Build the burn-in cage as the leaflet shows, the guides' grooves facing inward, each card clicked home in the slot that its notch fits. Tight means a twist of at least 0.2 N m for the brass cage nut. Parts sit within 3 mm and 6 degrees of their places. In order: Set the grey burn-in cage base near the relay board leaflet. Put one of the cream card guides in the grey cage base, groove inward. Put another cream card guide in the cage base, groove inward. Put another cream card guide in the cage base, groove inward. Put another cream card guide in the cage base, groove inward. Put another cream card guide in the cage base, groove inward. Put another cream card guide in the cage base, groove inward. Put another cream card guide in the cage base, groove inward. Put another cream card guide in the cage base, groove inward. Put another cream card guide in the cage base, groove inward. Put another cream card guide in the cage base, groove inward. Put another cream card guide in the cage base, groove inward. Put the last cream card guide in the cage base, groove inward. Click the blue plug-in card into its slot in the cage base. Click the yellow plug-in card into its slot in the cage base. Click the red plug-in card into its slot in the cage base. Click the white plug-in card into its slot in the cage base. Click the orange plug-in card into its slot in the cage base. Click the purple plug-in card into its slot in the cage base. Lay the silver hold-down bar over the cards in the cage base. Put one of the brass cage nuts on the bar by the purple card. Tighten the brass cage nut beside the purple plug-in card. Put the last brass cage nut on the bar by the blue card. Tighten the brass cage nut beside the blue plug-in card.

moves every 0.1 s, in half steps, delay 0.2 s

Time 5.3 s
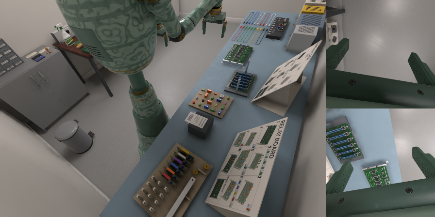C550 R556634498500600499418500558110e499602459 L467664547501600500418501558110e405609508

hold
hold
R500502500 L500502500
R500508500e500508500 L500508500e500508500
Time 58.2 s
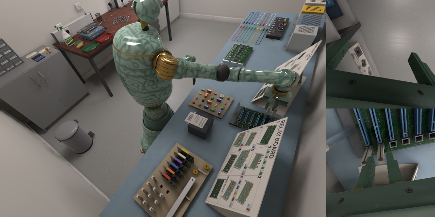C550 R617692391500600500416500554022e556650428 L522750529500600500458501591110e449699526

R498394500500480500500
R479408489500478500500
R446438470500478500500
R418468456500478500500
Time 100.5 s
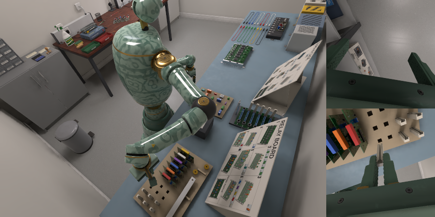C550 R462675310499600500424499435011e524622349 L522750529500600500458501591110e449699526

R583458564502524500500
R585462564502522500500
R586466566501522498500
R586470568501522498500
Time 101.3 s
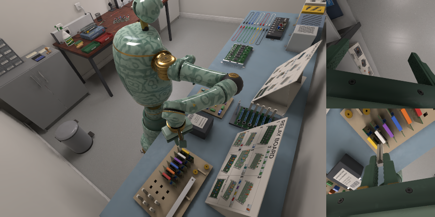C550 R498659337499600499407499463011e554623381 L522750529500600500458501591110e449698526

R588478569502522500500e532504608
R588480569502522500500e524508611
R588482569501522498500e515500616
R588484569503524497500e508488619
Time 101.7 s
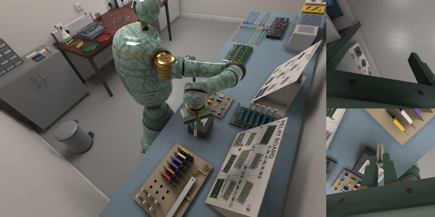C550 R515655350499600499403499477011e561625404 L522750529500600500458500591110e449699526

R588484567504524499500e499484617
R588486567502522500500e489482618
R588490569502522500500e481484609
R588494569502522500500e475492601
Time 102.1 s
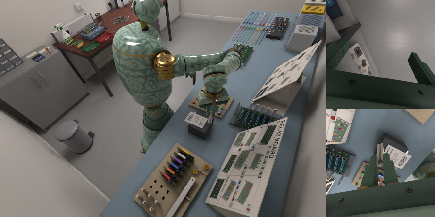C550 R534652364499600500400499493011e561623429 L522750529500600500458501591110e449699526

R590498569500522500500e470496589
R590502567500522498500e469502577
R588508567501522498500e471510567
R588516567502522500500e473516552
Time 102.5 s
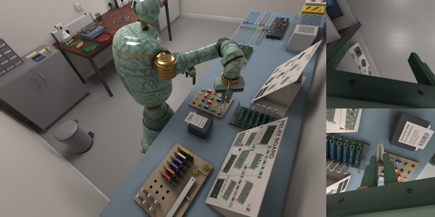C550 R555652380499600499401499512011e555623448 L522750529500600500458501591110e449698526

R588524567502524500500e475524543
R585534564501524498500e479536532
R580544561500522498500e481544523
R575560556500522500500e483556514
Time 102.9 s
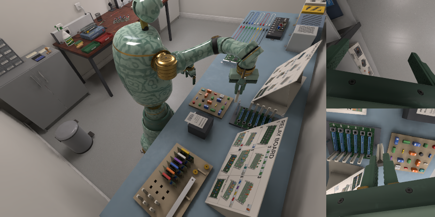C550 R572656393499600500404499526011e550628457 L522750529500600500458501591110e449699526

R565574550502522500500e484568502
R552586539501522498500e482580494
R542594529501522498500e480586486
R527594518501520498500e479588480
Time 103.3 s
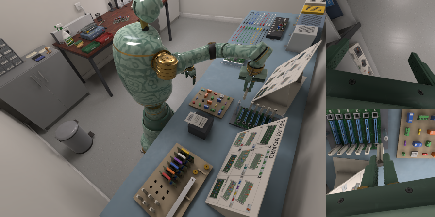C550 R588672405499600500410499544011e546642459 L522750529500600499458501591110e449698526

R514582509501516498500e479574480
R507562503500510500500e483548488
R502540500500506500500e488528493
R500520500
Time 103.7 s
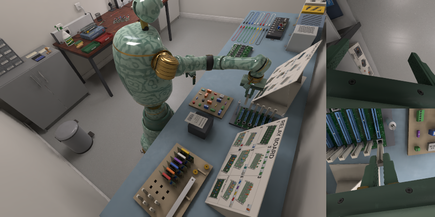C550 R592688408500600500415500553011e542656455 L522750529500600500458501591110e449699526

hold
hold
R498500500
R500504500
R500508500
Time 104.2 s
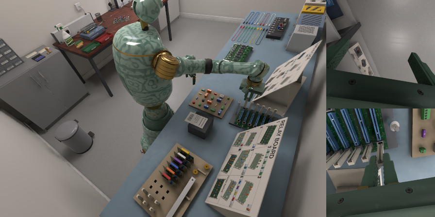C550 R592692408500600500416500555011e541658455 L522750529500600500458501591110e449699526

R500510498
R500508498
R500508500
R500508500
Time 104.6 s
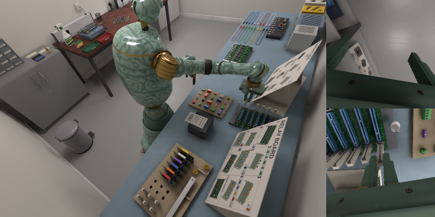C550 R592694408499600500416500555011e541660454 L522750529500600500458501591110e449699526

R498510500
R498510500
R500510500
R500510500
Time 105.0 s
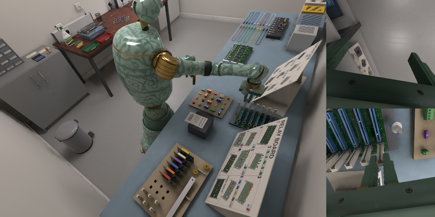C550 R592696408500600500416500555011e540662453 L522750529500600500458501591110e449699526

R500510498
R498508499
R498504500
hold
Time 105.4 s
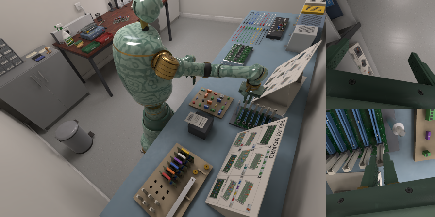C550 R592698408499600500416500555011e539664452 L522750529500600500458501591110e449699526

hold
R500500500500500500511
hold
hold
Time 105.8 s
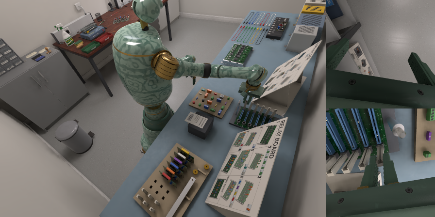C550 R592698408500600500416500555011e539664452 L522750529500600500458501591110e449699526

hold
R498488500
R498466500
R495440495500496500500
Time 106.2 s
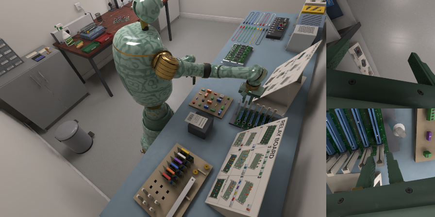C550 R592698408500600500416500555022e539664453 L522750529500600500458501591110e449699526

R489420488500490500500
R473416474500482500500
R452426454498478500500
R436442439499476502500
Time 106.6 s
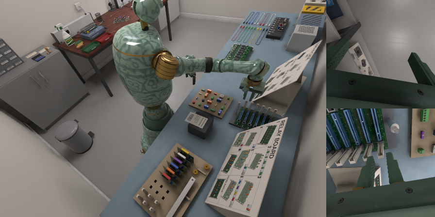C550 R590683405500600500413500549022e544650457 L522750529500600500458501591110e449699526

R426460431499476502500
R423474426499476502500
R420482422498476500500
R422488424500476500500
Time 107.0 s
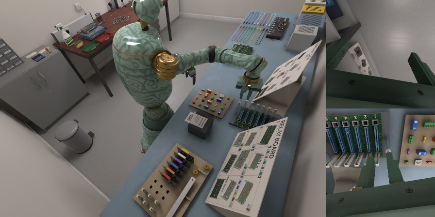C550 R577674394500600500406500535022e549637457 L522750529500600500458501591110e449699526

R420492424500478502500
R420496422499476502500
R419500421498476500500
R419502421498476500500
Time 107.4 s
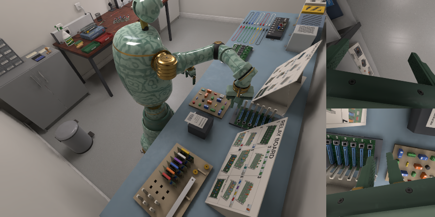C550 R558671376500600501401500515022e555629447 L522750529500600499458501591110e449699526

R420504422498476500500
R420506422498476500500
R420506422498478500500
R420508422498478500500
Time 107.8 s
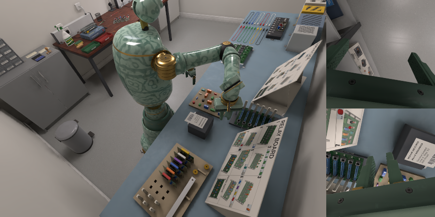C550 R542672360500600501400500498022e561622429 L522750529500600499458501591110e449699526

R419508421498476500500
R419510421498476500500
R420510422498476500500
R420510422496476501500e477494394
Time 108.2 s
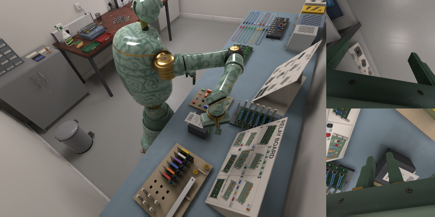C550 R527674346501600501402501483022e561617406 L522750529500600499458501591110e449699526

R420510422496476501500e469502396
R419512421498476500500
R419512421498478500500
R419512421498478500500
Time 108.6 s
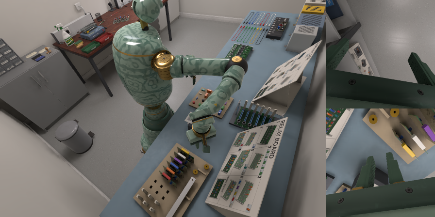C550 R508677328501600501407501463022e554615383 L522750529500600499458501591110e449698526

R420512422498476500500
R420512422496476501500
R420514422496476501500
R420516422498476500500
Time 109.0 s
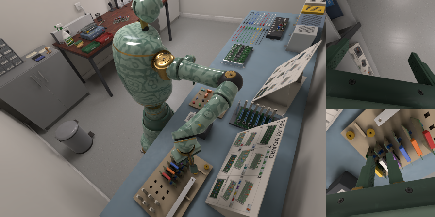C550 R492680312501600501415501448022e541616363 L522750529500600499458501591110e449698526

R419516421498476500500
R419518421496476501500
R420522422496476501500
R426524429498478500500
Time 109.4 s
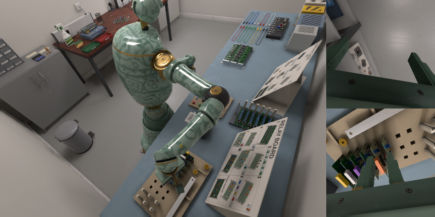C550 R477684298501600502424501435022e523620348 L522750529500600499458501591110e449698526

R436526439498482500500
R452526454496486501500
R470524470496492501500
R486516483
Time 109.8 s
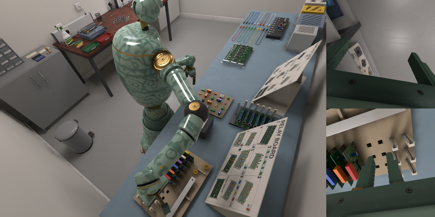C550 R463689285500600502434502424022e505625340 L522750529500600500458501591110e449698526

R494508491498498500500
hold
hold
hold
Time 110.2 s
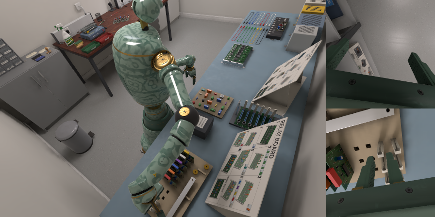C550 R460693281500600501437501422022e501626340 L522750529500600500458501591110e449698526

R500512502
R500526502
R500532500
R500530500
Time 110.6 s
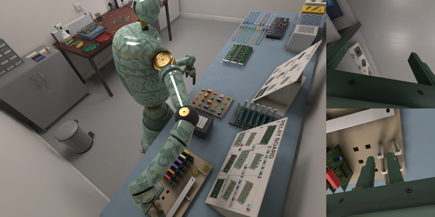C550 R460696282500600501437500423022e501626340 L522750529500600500458501591110e449698526

R500522500
R500514500
hold
R500502500500502500500
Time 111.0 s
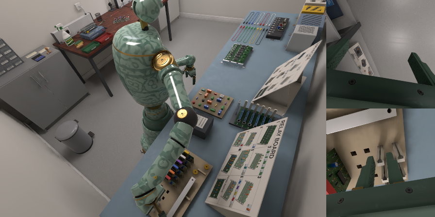C550 R460701282500600500437500422022e500628339 L522750529500600500458501591110e449698526

hold
R498498500500500500486
hold
hold
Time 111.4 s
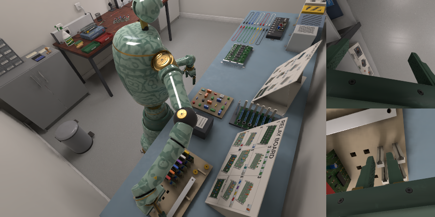C550 R460701281500600500436500423011e500628339 L522750529500600500458501591110e449698526

R500500502500500500495
R500488500
R500470500
R512446507500496500500
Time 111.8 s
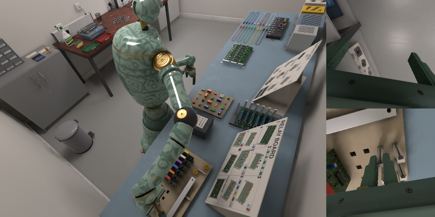C550 R460699281500600500436500423011e500628339 L522750529500600500458501591110e449698526

R534428521500488500500
R557424532500480500500
R576434544500476500500
R586446549500474500500
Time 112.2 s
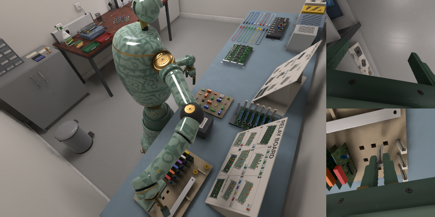C550 R467687285500600500443500418011e511623342 L522750529500600500458501591110e449698526

R588452551502474500500
R591456552502474500500
R591458552502474500500e579480563
R593460554502474500500e573484567
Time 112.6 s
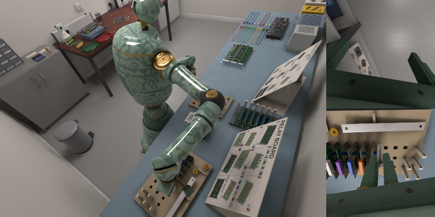C550 R485676296500600499459499409011e530618353 L522750529500600500458501591110e449698526

R593462554502474500500
R593462554502474500500
R593462554502474500500
R593464554502474500500
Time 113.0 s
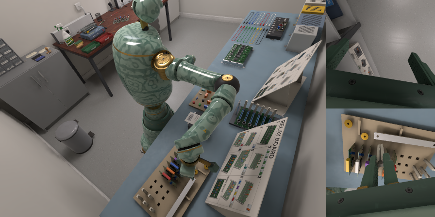C550 R505668307500600499477499403011e545613368 L522750529500600500458500591110e449698526

R593466554502474500500
R593466554502474500500e535480578
R595466555500474500500e531486579
R593466554500474500500
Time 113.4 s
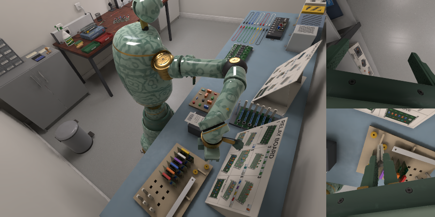C550 R528660320500600500498500400011e554608385 L522750529500600500458501591110e449698526

R593468554502474500500
R593470554502474500500
R593472554500476500500
R593474554500476500500e507492562
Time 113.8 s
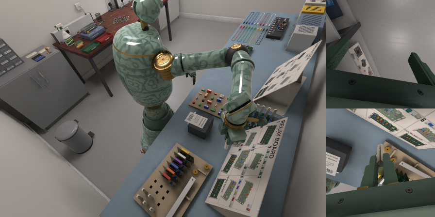C550 R545654330499600500515500401011e559605401 L522750529500600500458501591110e449699526

R595476553502474500500e504496552
R595480553502474500500
R595482553500474498500
R595486555500474498500
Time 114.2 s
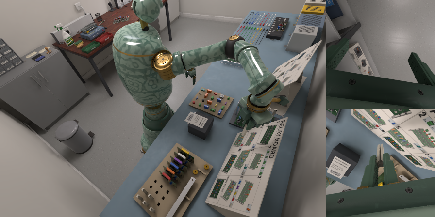C550 R566649341499600500534500406011e560603413 L522750529500600500458501591110e449699526

R595494555500474498500
R595502553500476500500
R595512553502476500500e503522514
R593528552501474498500e506536509
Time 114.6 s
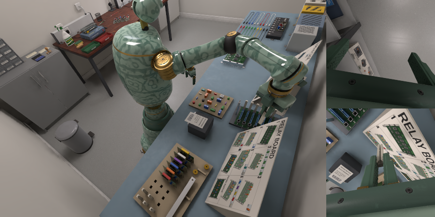C550 R587648353499600499551500414011e560604420 L522750529500600500458501591110e449699526

R585546548500474498500
R571566539500474498500
R552586529501476498500
R533600517501476498500
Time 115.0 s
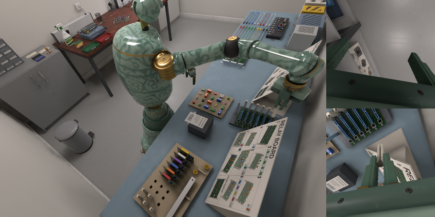C550 R605657363499600499566500425011e561613421 L522750529500600500458501591110e449699526

R514608505500474498500
R502606500500476498500
R498592499500480498500
R498572499500484500500
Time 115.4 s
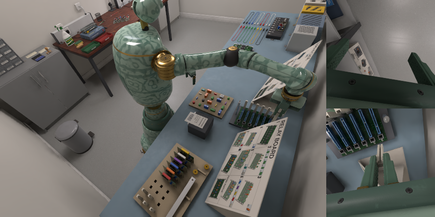C550 R609682366500600500580500440011e562626421 L522750529500600500458501591110e449699526

R500550498500490500500
R500528498
R498510499
hold
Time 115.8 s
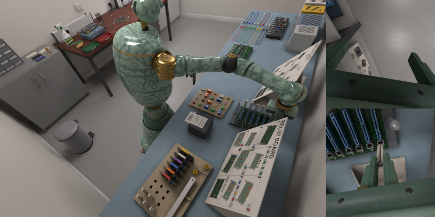C550 R609691366500600500583500445011e561632420 L522750529500600500458501591110e449699526

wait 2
R500500500
R500504502
R500506502
R500508500
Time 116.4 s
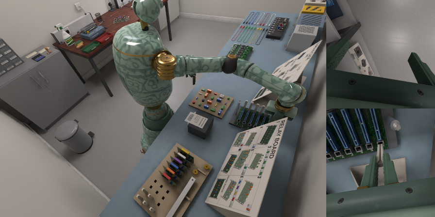C550 R609692366500600500583500445011e561633420 L522750529500600500458501591110e449699526

R500510500
R500510500
R500510500
R500510500
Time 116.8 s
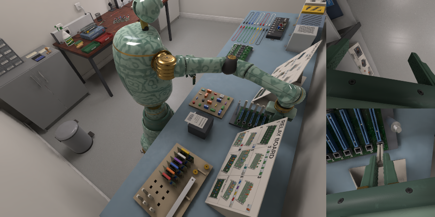C550 R610694366500600500583500445011e561634420 L522750529500600500458501591110e449699526

R500510500
R498508500
R498508500
R500510500
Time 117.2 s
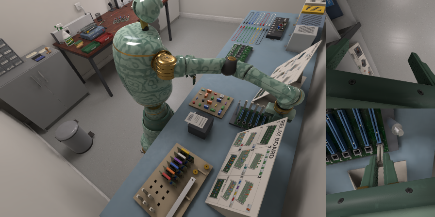C550 R610696366500600500583500445011e561636420 L522750529500600500458501591110e449699526

R500508500
hold
hold
R500500500500500500511
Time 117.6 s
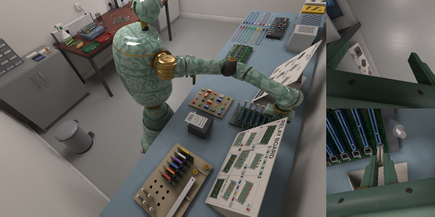C550 R610698366500600500583500445011e561636420 L522750529500600500458501591110e449699526

hold
hold
hold
R498494499
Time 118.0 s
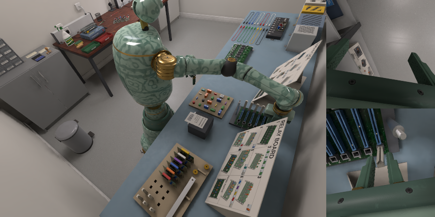C550 R610698366500600500583500445022e561637419 L522750529500600500458501591110e449699526

R498476499
R498452500
R498428500500508500500
R500408500500516500500
R500396500500522500500
